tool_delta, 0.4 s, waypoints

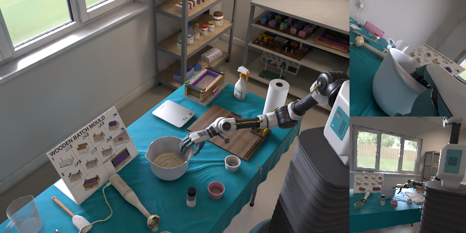R 75 1334 1201, -48 85 -23, -78 -53 -34, 62, tips 15 8 124, 21 85 125, 4 85 126, -12 86 122, -27 88 109. Base. Camera 1434, 0 67 74, 100 0 0

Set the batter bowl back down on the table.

R499499500510495504500t500500500i500500500m500500500r500500500l500499500
